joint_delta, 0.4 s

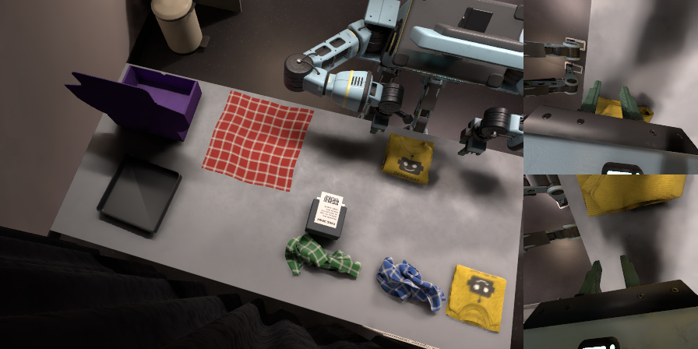R joints 134 44 -86 134 -78 93 0, 362 -152 886, 0 0 -100, 100 2 0, 35. L joints 130 46 -81 135 102 -96 1, 361 164 887, 0 0 -100, 100 1 0, 35. Torso joints 292. Base. Camera 1022 -333 2142, -28 -12 -95, -29 96 -4

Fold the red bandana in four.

R499501500499500500498500 L500498500499500500500500 B499482500
